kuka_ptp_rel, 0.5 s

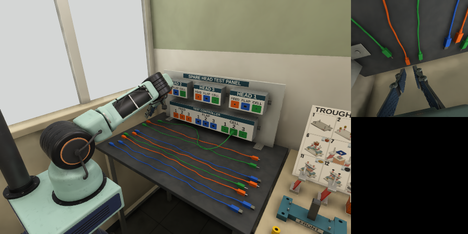R joints 4 76 58 53 -26 56 -65, 663 363 65, -1 57 -82, -100 -2 0, 25. Torso joints 373. Base. Camera -134 -508 570, 71 57 -41, 62 -79 -3

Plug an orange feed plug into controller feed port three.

PTP_REL {A1 0.29, A2 1.60, A3 -0.96, A4 1.02, A5 -0.28, A6 -2.75, A7 -0.07}
